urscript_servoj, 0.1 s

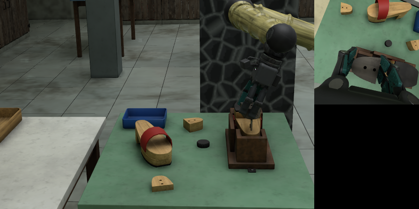R joints 110 14 90 112 -93 -94 -76, 611 157 185, 39 -6 -92, -12 -99 2, 63. Torso joints 462. Camera 930 1662 704, -3 -95 -31, -100 4 -3
servoj([1.9214, 0.2380, 1.5768, 1.9565, -1.6149, -1.6484, -1.3178])
rq_move(111)
set_torso([0.462])

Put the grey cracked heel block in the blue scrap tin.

servoj([1.9224, 0.2377, 1.5773, 1.9564, -1.6139, -1.6486, -1.3180])
rq_move(133)
